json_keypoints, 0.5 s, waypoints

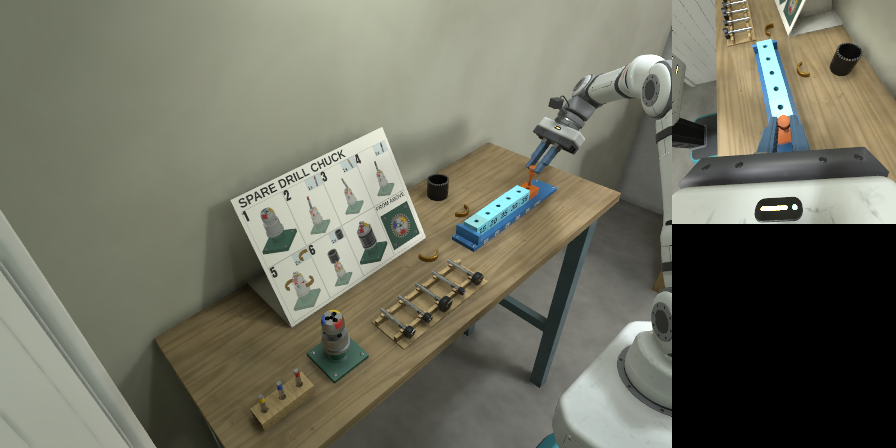R 538 -270 1006, 12 69 -71, 99 -17 1, 16. Base. Camera 3 753 1690, 65 -45 -61, -63 -77 -9
{"arm": {"points": [523.1, -353.3, 1091.7, 519.9, -267.1, 1006.3, 555.7, -273.2, 1006.5]}, "base": [0.0, 0.0, 0.000]}

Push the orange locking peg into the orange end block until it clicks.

{"arm": {"points": [524.7, -350.4, 1072.2, 529.6, -265.6, 986.8, 549.3, -269.0, 987.0]}, "base": [-0.3, 0.0, 0.000]}
